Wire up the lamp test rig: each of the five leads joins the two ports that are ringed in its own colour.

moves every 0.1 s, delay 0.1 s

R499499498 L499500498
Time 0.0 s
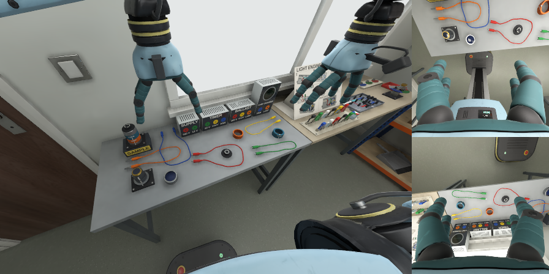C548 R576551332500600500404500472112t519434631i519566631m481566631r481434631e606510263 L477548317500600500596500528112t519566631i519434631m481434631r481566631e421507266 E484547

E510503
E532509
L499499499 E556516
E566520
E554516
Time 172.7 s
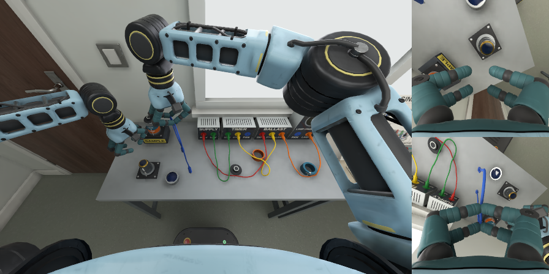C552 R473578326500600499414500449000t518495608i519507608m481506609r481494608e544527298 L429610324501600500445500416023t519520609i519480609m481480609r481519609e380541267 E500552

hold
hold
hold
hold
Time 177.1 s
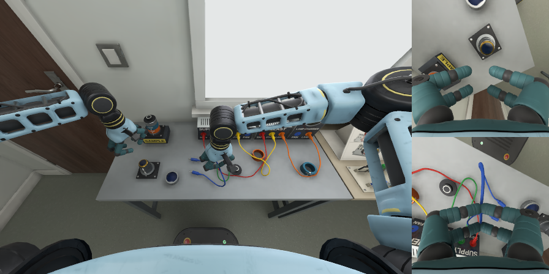C552 R511620309499600501408500461000t518495607i519507608m481506609r481494608e583540298 L429610324501600500445500416023t519520609i519480609m481480609r481519609e379541267 E500552

R531534485500503500500e522512492
R531534485500504500500e519510492
R531533485e520512491
R532533486500503499500e521515490
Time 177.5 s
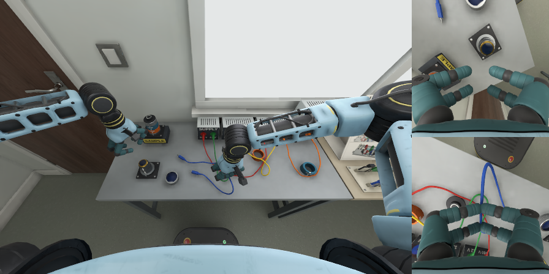C552 R522632304499600501406499465000t518495607i519507608m481506609r481494608e590544295 L429610324501600500445500416023t519520609i519480609m481480609r481519609e379541267 E500552

R531532486500503499500e519515490
R528530487500503500500
R524525489500503500500e517516490
R516516492
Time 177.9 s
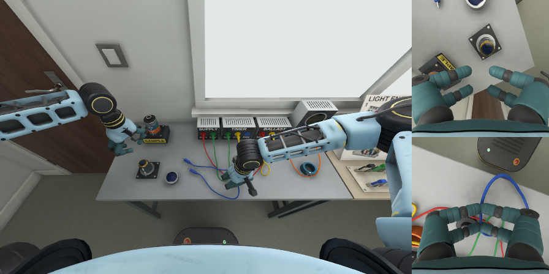C552 R531643300499600500405499468000t518495607i519507608m481506609r481494608e597549291 L429610324501600500445500416023t519520609i519480609m481480609r481519609e379541267 E500552

hold
hold
hold
hold
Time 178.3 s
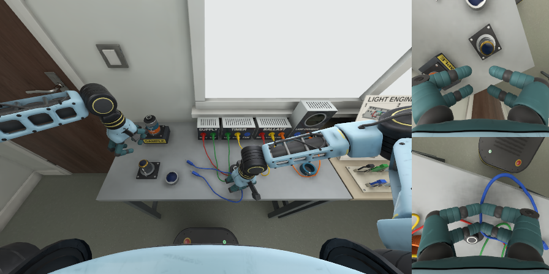C552 R533645299500600500405500469000t518495607i519507608m481506609r481494608e599551290 L429611324501600500445500416023t519520609i519480609m481480609r481519609e379542267 E500552

hold
hold
hold
Rt500511490i500481482m500481481r500519481
